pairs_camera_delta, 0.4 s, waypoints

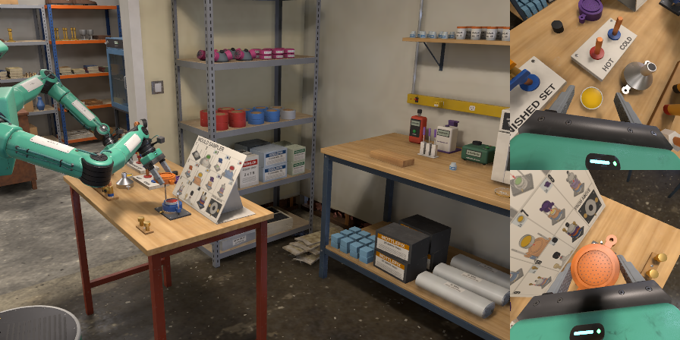R -370 33 1973, 53 84 14, -24 30 -92, 83. L -671 -32 2464, 59 81 -2, -41 28 -87, 77. Base. Camera 788, 0 -95 -30

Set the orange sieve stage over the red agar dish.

R: position x=-40 y=+25 z=-17 rotation rx=-0.9 ry=-0.3 rz=+0.6 grip=-8 | L: position x=+0 y=+0 z=+0 | base forward=+0 left=+0 turn_left=+0.0
